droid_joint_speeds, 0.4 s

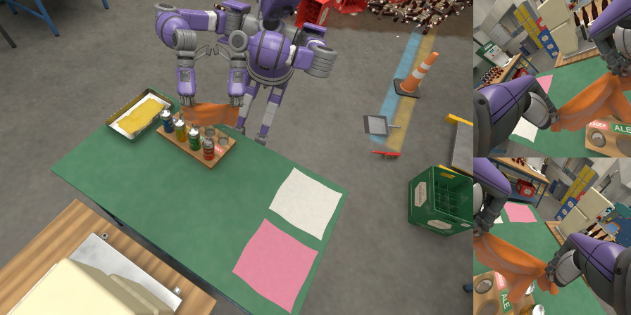R joints 134 46 -89 96 -92 70 -151, 569 -143 317, 0 0 -100, 92 40 0, 0, tips 14 35 123, 21 45 124, 4 45 125, -13 47 122. L joints 139 17 -91 99 78 -102 101, 503 -1 318, 1 1 -100, -92 -39 -1, 0, tips 17 -36 123, 17 -48 125, 5 -41 123, -13 -47 122. Torso joints 444. Base. Camera 1154 230 1035, -51 -15 -85, -38 92 6

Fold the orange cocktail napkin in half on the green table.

[0.00, 0.01, 0.00, 0.00, 0.00, 0.00, 0.00, 1.00, 0.000, 0.000, 0.000, 0.000, 0.000, 0.000, 0.000, 0.000, 0.000, 0.000, 0.000, 0.000, 0.00, -0.01, 0.00, 0.00, 0.00, 0.00, 0.00, 1.00, 0.000, 0.000, 0.000, 0.000, 0.000, 0.000, 0.000, 0.000, 0.000, 0.000, 0.000, 0.000, 0.000, 0.066, 0.162, -0.114]
